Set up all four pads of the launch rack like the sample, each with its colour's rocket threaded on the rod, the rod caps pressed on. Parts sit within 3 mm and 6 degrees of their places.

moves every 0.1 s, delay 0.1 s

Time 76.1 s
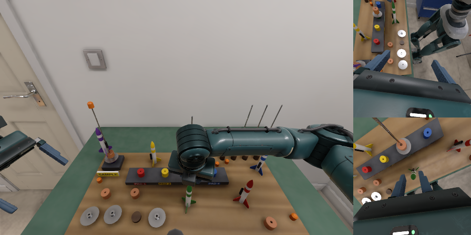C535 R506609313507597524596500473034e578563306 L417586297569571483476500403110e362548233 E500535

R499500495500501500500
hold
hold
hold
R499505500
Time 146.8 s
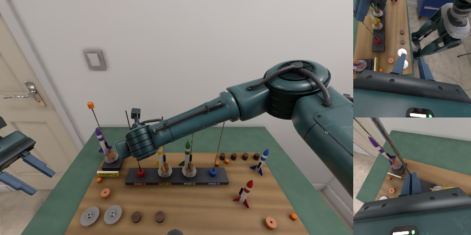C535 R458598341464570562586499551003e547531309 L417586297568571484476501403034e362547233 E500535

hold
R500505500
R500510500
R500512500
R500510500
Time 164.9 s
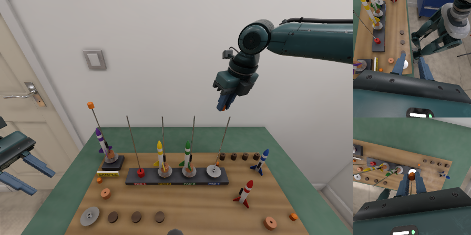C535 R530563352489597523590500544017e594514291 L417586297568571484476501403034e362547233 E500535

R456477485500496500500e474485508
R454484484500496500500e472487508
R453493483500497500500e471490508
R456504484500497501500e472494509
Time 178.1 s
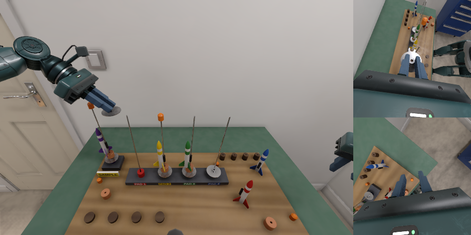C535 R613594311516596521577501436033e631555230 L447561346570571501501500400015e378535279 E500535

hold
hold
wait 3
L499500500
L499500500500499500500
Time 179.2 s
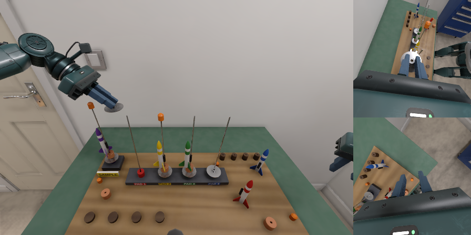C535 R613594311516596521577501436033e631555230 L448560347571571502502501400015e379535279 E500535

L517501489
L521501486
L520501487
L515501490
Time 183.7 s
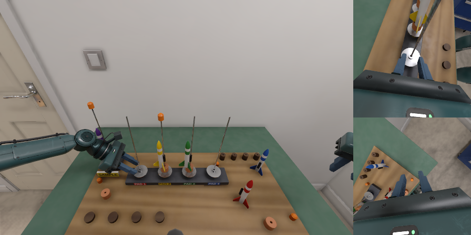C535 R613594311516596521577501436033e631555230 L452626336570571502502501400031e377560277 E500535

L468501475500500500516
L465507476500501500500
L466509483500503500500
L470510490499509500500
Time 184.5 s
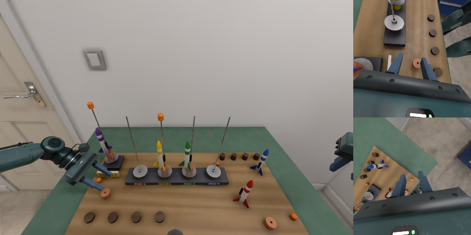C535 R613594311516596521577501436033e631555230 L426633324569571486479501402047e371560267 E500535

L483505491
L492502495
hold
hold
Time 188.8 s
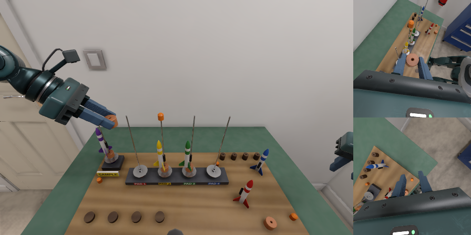C535 R613593311516596521577501436033e631555230 L455560325568571520528500404031e368539260 E500535

L501500501
L502500505
L503501511
L506502520
L508502526
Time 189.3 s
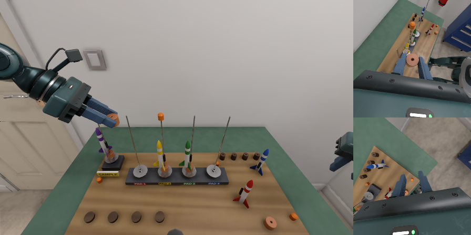C535 R613593311516596521577501436033e631555230 L456560328568570520528500404031e370538265 E500535

L508502525
L506501520
L504501512501500499500
L502501507
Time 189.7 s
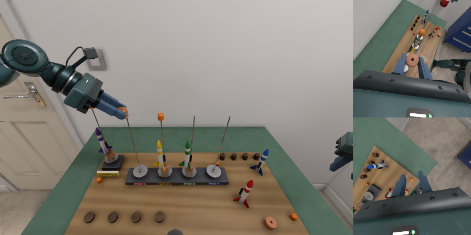C535 R613594311516596521577501436033e631555230 L459561338568570520527500404031e373538272 E500535

L501500504
L501500502
L500502501
L500505500
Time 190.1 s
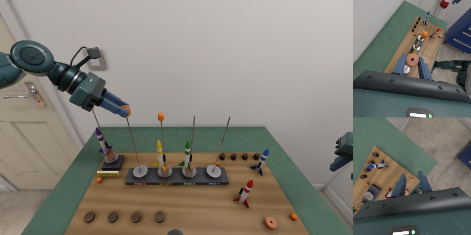C535 R613594311516596521577501436033e631555230 L459561339569570520527501404031e374538273 E500535

L500506500
L500505500e499498498
L500503500
hold
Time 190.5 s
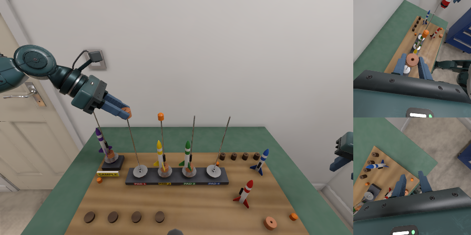C535 R613593311516596521577501436033e631555230 L459563340569570520527501404031e374538272 E500535

hold
L500506500
L500514499
L500526499
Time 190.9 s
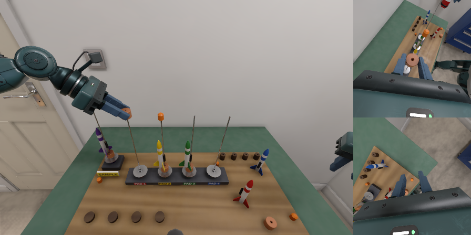C535 R613593311516596521577501436033e631555230 L459565340569570520527501404031e373539272 E500535

L501536499
L502544499
L502548499
L501549499
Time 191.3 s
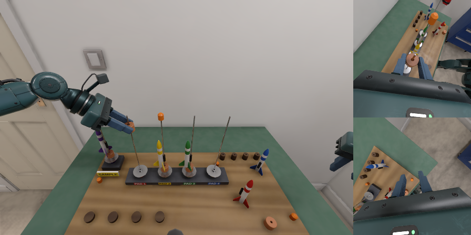C535 R613593311516596521577501436033e631555230 L460582339569570520527501404031e373545272 E500535

L500549499e501512502
L500550500
L500550500
L500550500
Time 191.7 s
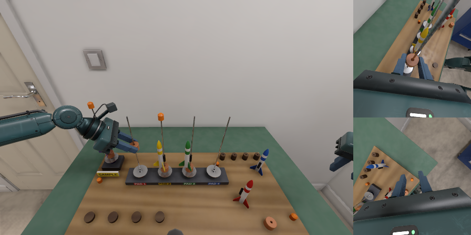C535 R613594311516596521577501436033e631555230 L460604339569570520527501404031e374552273 E500535

L500548500
L499542500
L499534500
L500522500
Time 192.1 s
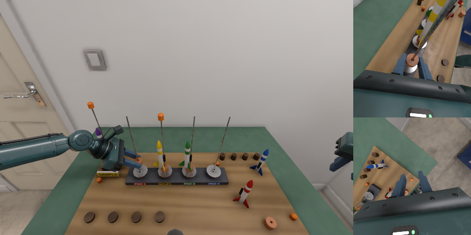C535 R613594311516596521577501436033e631555230 L460623339569570520527501404031e376560275 E500535

L500513500
hold
L500501500
hold
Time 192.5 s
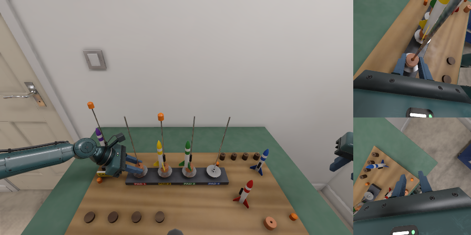C535 R613594311516596521577501436033e631555230 L460628339569570520527501404031e377562275 E500535

hold
L500501500500500501516
hold
hold
L500500499
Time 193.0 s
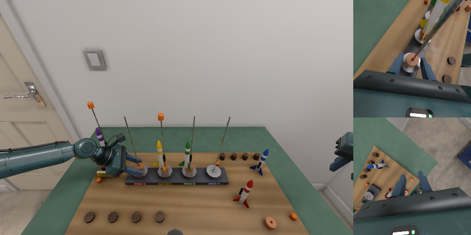C535 R613594311516596521577501436033e631555230 L460628339568570520527501404047e377562275 E500535

R498502500500502500500 L497497499
R494506499500504499500 L493493498
R490511498501512498500 L488487496
R488514497502523498500 L482482494500502500500
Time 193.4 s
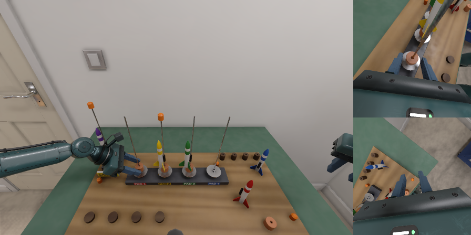C535 R611596310519596520571500430033e631553231 L457626338568570520527501404047e375560273 E500535

R489514496503531497500 L478481490499508502500e490488487
R490513497503536495500 L477484484499517505500e494488493
R491512496502538495500 L476487480499526507500
R492512496501538495500 L474487477500532509500
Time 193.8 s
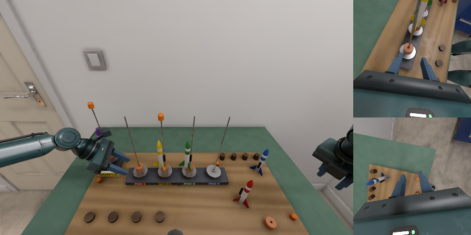C535 R606602309533594510528500404033e631546242 L447618332566575504504501400047e372556269 E500535

R492513495501538494500 L472487476501535510500
R491513494500538494500e492489536 L471487476502535510500
R491513494499538495500e491493533 L470488476503535510500
R490513494499538495500 L469487477505536510500
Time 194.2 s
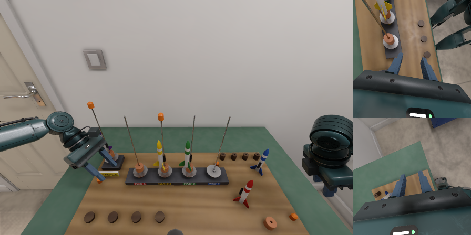C535 R603608306541591488472500404033e628541257 L435613321548584476454501411047e372552270 E500535

R489514494498538495500 L468487478506536509500
R488514494497539495500 L468487479507536507500
R489514494496538496500 L469488482507535506500e494490490
R488515494496538497500 L470487484508536506500e494490488
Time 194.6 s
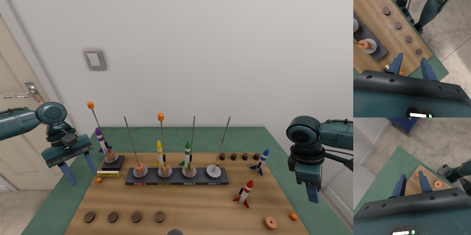C535 R598614304533587462424501435033e623541268 L421607312522592467415502447047e370549266 E500535

R487516494496538497500 L472488485509536505500e492493484
R487515495495538498500 L474489487510535503500e491495480
R486514496495537499514 L476489490510535501500
R486515496495538499500 L478490491510535500500
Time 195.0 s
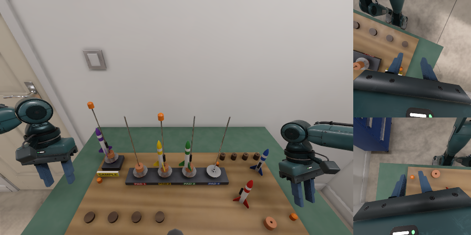C535 R592621302508583444401500487036e621544273 L410602306501597475400501498047e366546258 E500535

R486515496494538500500e501508498 L480491492510535499500
R487515497494538501500e504507494 L482491494509535498500
R487514499495537502500e506508489 L485491495508534496500
R487513500496537503500 L486490495508532495500
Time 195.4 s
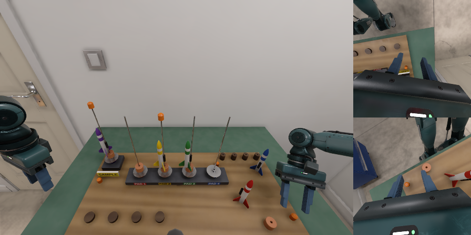C535 R586627301473578443410500543047e622548270 L402598303495599491412500548047e363546246 E500535

R487513500496537503500 L487491495506526496500
R487514501496536503500 L490492495503516498500
R489513501497529503500 L494495497501508499500
R492510500499519503500 L497498498
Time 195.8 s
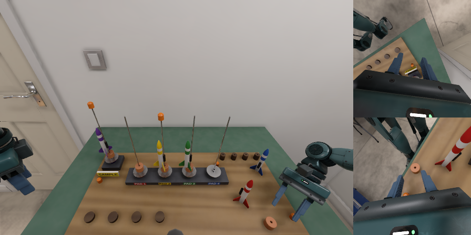C535 R581633301444573460442500582047e626551262 L397594301497600498428499570047e362547237 E500535

R495506499500510501500
L500500500
R499501500500500500500
R500500500
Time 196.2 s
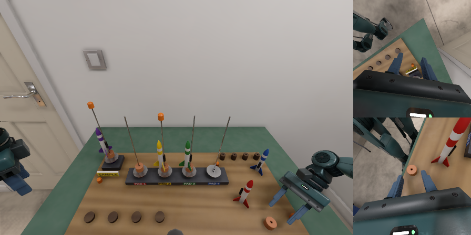C535 R580635301440572466450500587047e627552260 L397594301497600498429499570047e362547237 E500535

hold
R498502499
R494507497
R490512494
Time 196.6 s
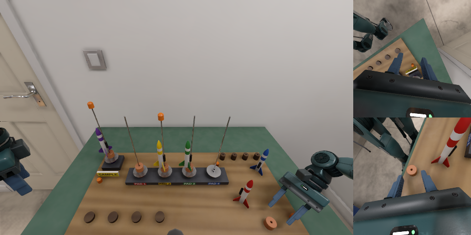C535 R578636300440572465450500587047e627552260 L397594301497600498428499570047e362547237 E500535

R487515492
R487515492
R489513493
R493509495
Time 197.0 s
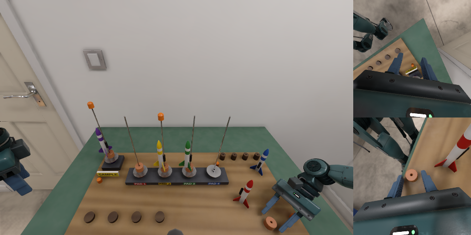C535 R573642297440572465450500586047e626554262 L397594301497600498428499570047e362547237 E500535

R497504498
R499501500
hold
R500500500500500500482
hold
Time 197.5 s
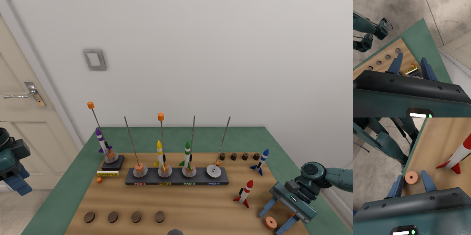C535 R572644297440572465450500586047e626555262 L397594301497600498428499570047e362547237 E500535

hold
hold
hold
hold
R500500500500500500497
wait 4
R500494500
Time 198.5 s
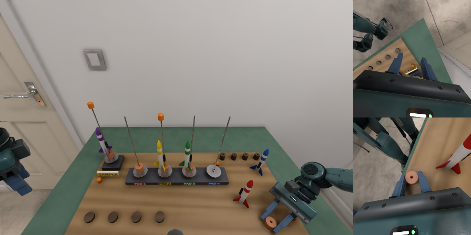C535 R572644296440572465450500586031e626555262 L397594301497600498428499570047e362547237 E500535

R500486501
R498476506500502500500
R497468513500504500500
R495462520500506500500
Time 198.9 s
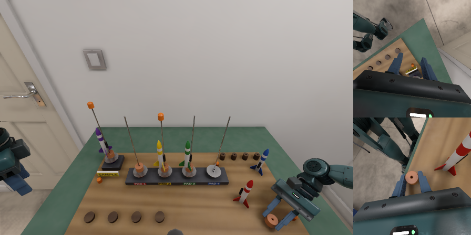C535 R572636298439572467452500588031e627552259 L397594301497600498428499570047e362547237 E500535

R494458525500508500500
R492456527500509501500
R491457528500508501500
R490458528500508500500
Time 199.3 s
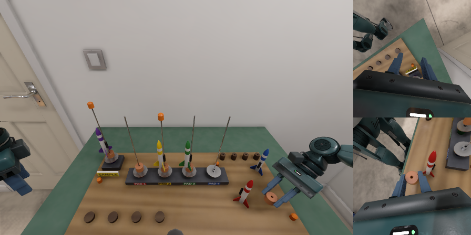C535 R569617309435572474463499593031e628548258 L397594301497600498428499570047e362547237 E500535

R489458529500508500500
R488458529500508500500e495488512
R488459529500508500500e494487515
R486460529500509500500e494487513
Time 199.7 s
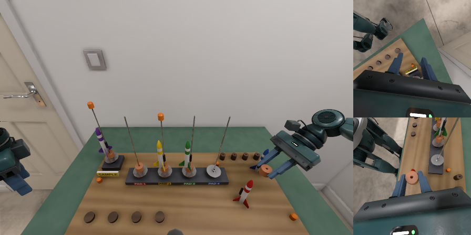C535 R564599322433572483474499597031e626544263 L397594301497600498428499570047e362547237 E500535

R484461530500509501500
R482461530500509501500
R480462530500510500500
R478463528500510500500
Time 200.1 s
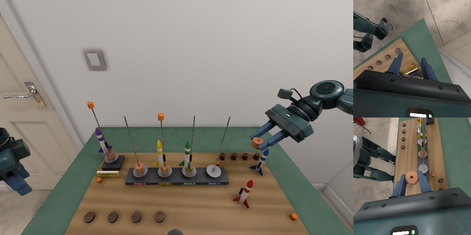C535 R556581335430571492487499599031e622538270 L397594301497600498428499570047e362547237 E500535

R477463527500509500500
R479464525500507500500
R481468522500504500500e484483518
R487477515e488487512
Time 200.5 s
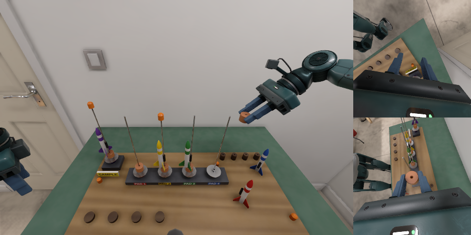C535 R547565346430571500499500600031e615532278 L397594301497600498428499570047e362547237 E500535

R492486509501501500500e493493507
R497493504e497497503
Re499498500
hold
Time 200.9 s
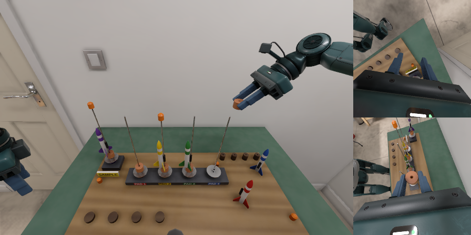C535 R544560349430571501501499600031e613530280 L397594301497600498428499570047e362547237 E500535

hold
R495501494
R490502489
R485502484
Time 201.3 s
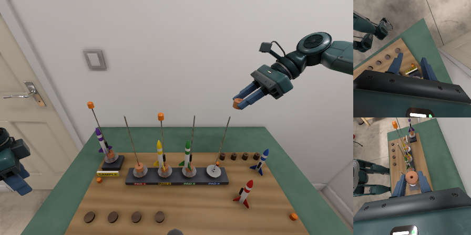C535 R542560348430571501501499600031e614529279 L397594301497600498428499570047e362547237 E500535

R482502481
R486502484
R492501490
R496500495
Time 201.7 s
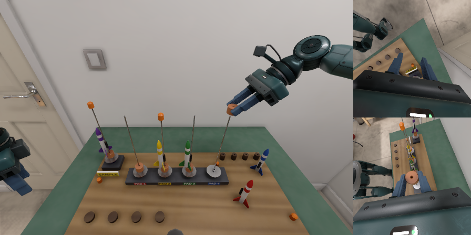C535 R536561341430571501501499600031e616530277 L397594301497600498428499570047e362547237 E500535

R498500498
R499503499
R500505500
R500506500
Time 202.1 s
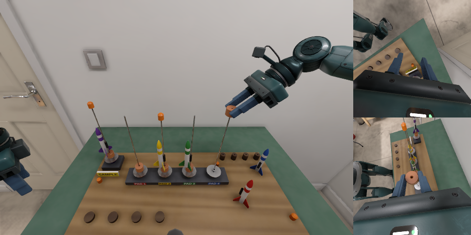C535 R535562340430571501501499600031e616530277 L397594301497600498428499570047e362547237 E500535

R500506500
hold
hold
R500500500
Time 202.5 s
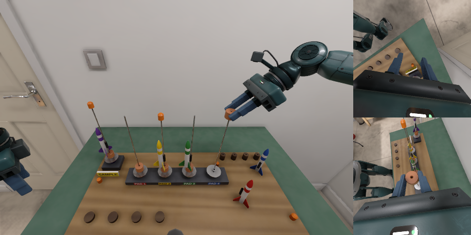C535 R535564340430571501501499600031e616531277 L397594301497600498428499570047e362547237 E500535

hold
R500501500
R500506500
R499513500
R498525501
R497536501e500509503
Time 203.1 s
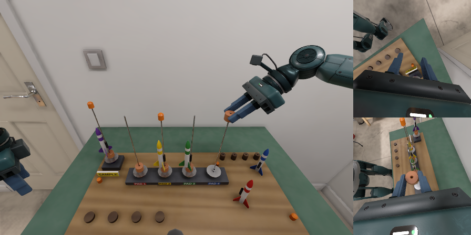C535 R535568340430571501501499600031e616533277 L397594301497600498428499570047e362547237 E500535

R496544500e499511505
R495548500e498516507
R497550500e497517508
R499550500e497517507
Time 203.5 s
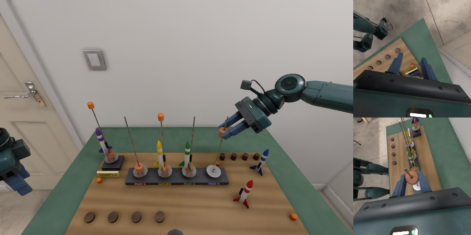C535 R533588340430571501500499600031e616539280 L397594301497600498428499570047e362547237 E500535

R500549500e497517506
R500550500500500500500
R500549500
R500548500
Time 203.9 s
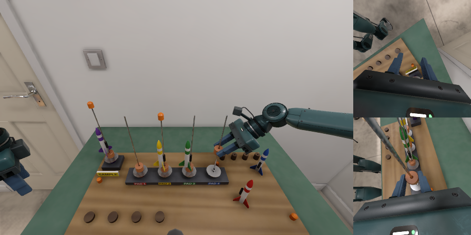C535 R533609340430571501500499600031e614547283 L397594301497600498428499570047e362547237 E500535

R501542500
R500534500
R500523500
R500513500
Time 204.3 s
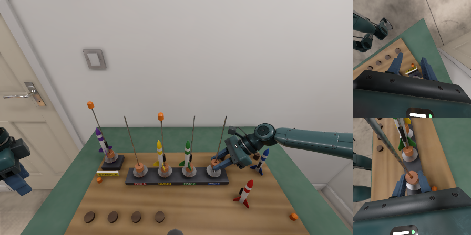C535 R533627340430571501500499600031e611555285 L397594301497600498428499570047e362547237 E500535

R500505500
hold
hold
R500501500499500500516
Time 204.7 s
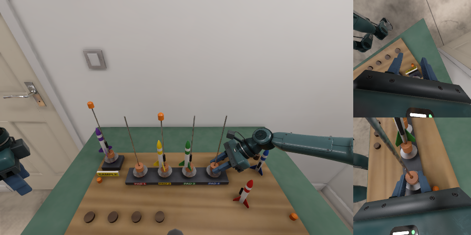C535 R533628341430571501500499600031e611556285 L397594301497600498428499570047e362547237 E500535

hold
R500501500500500500500
hold
R503498500e501496499
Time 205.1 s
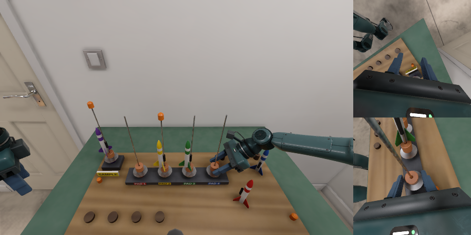C535 R533629340430571501500499600047e611556285 L397594301497600498428499570047e362547237 E500535

R506494500e502493499
R512488500
R518483500
R524482500500496497500
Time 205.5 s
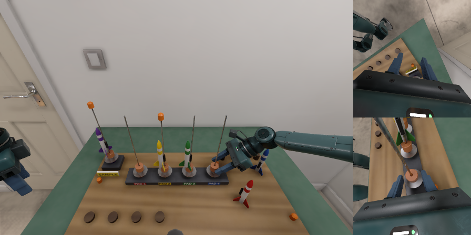C535 R537625340430571501500499600047e614553283 L397594301497600498428499570047e362547237 E500535

R528487499500490493500
R534490499501484489500
R542490500503480486500
R548488501504478484487e497482503
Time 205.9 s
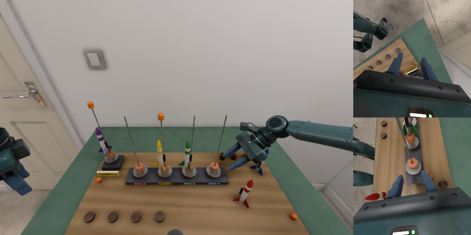C535 R551619340440579490483499598047e615548282 L397594301497600498428499570047e362547237 E500535

R550486502505477484500
R549485506506476484500
R548486510508476484500
R543486514509478486500
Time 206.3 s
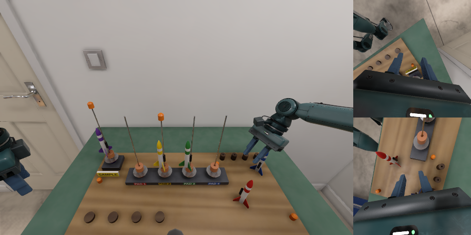C535 R574612343469593482446499584034e613542283 L397594301497600498428499570047e362547237 E500535

R537488516507482490500e495489504
R527491515505489494500
R517494512502495497500
R509498507501498499500
